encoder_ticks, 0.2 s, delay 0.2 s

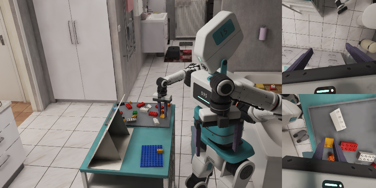R joints 106 134 -117 142 -109 89 -29, 157 -440 27, 0 0 -100, 64 -77 0, 30. L joints 149 54 -123 75 -63 115 -93, 420 421 400, 0 0 -100, -94 34 0, 128. Torso joints 386. Base. Camera 971 1015 1016, -37 -82 -44, -90 43 -6
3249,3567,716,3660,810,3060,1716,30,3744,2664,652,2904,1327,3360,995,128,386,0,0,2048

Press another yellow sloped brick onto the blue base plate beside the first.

3260,3518,777,3680,874,3108,1769,21,3744,2664,652,2903,1327,3359,995,128,386,0,0,2048
